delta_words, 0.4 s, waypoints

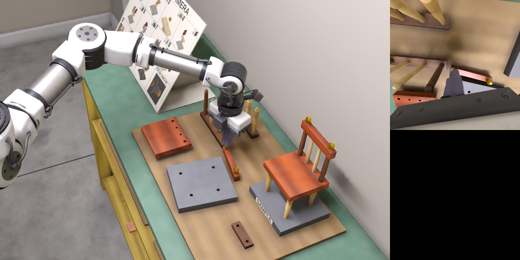R 109 957 937, 1 100 1, 68 0 -74, 0. Base. Camera 1020, 1 70 72, 100 -2 0

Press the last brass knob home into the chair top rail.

R up 2 tipnear 1 tipleft 1 B500500500
